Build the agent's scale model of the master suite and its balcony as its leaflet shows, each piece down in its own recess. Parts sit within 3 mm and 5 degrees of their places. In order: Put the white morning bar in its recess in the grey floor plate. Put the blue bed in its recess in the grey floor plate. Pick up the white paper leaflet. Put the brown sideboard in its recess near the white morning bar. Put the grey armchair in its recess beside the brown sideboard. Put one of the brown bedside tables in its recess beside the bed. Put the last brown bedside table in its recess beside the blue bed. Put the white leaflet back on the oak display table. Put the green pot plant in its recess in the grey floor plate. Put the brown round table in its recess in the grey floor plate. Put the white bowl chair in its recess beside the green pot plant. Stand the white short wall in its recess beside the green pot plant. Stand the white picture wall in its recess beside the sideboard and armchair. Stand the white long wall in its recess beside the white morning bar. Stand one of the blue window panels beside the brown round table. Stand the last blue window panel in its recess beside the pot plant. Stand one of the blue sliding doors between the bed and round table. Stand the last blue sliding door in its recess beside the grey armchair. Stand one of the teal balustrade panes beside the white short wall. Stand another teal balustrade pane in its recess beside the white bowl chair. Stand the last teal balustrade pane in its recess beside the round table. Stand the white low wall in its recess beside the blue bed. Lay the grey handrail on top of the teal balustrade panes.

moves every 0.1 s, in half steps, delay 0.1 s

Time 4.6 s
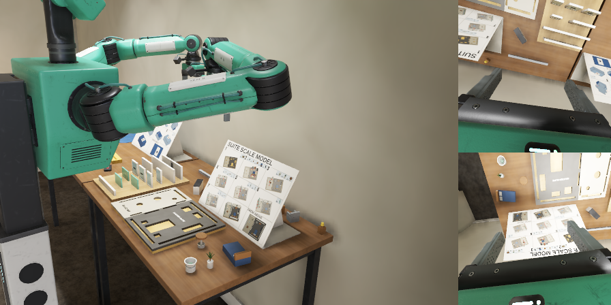C519 R494576562499600499435500576110e527535476 L463580672500600500435499576110e370538673

B529482520
B520487514
B510493508
hold
hold
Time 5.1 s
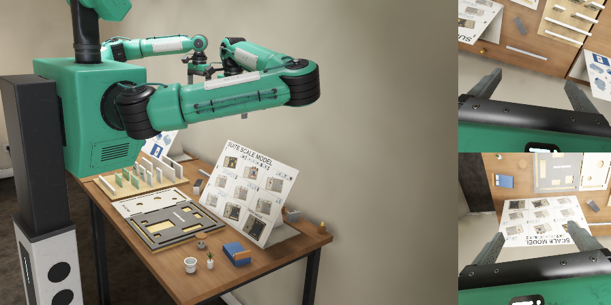C519 R502576568499600499431500573110e540535484 L467580677500600500431499573110e373537674

hold
hold
hold
hold
hold
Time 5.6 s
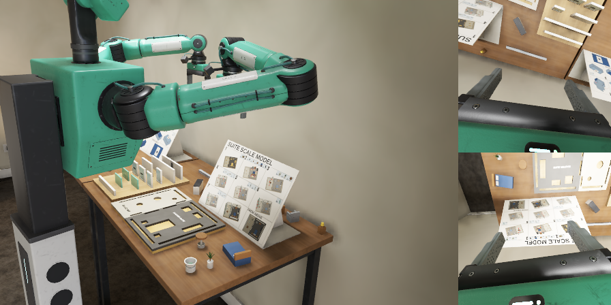C519 R502576569499600499431500573110e540535484 L467580677500600500431500573110e374538674

hold
hold
hold
R501506487500514500472 L501532487500492500460
R503516473500530500500 L502568474500484500460
